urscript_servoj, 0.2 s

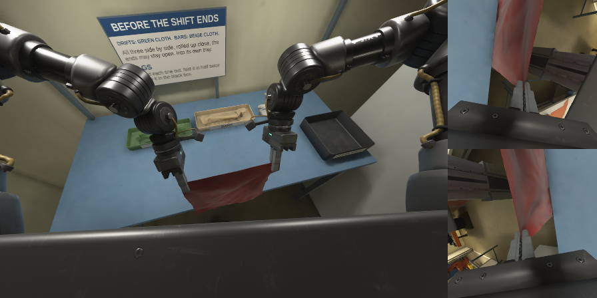R joints 108 26 -115 122 -63 41 87, 321 -173 241, -59 3 -81, 80 16 -58, 2. L joints 108 24 -114 133 -44 29 123, 268 103 240, -55 -21 -81, -80 -14 58, 2. Torso joints 838. Base. Head -3 57. Camera 120 -3 670, 54 -3 -84, -5 -100 0
servoj([1.8872, 0.4593, -2.0005, 2.1262, -1.1017, 0.7187, 1.5098]) # right
rq_move(250) # right
servoj([1.8814, 0.4227, -1.9963, 2.3167, -0.7606, 0.5129, 2.1541]) # left
rq_move(250) # left
set_torso([0.838])
set_base([0.000, 0.000, 0.0000])
set_head([-0.0507, 1.0012])

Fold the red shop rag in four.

servoj([1.8902, 0.4283, -2.0309, 2.0631, -1.1018, 0.7091, 1.4638]) # right
rq_move(243) # right
servoj([1.8866, 0.4175, -2.0236, 2.2677, -0.7780, 0.5163, 2.0969]) # left
rq_move(248) # left
set_base([0.000, 0.000, -0.0001])
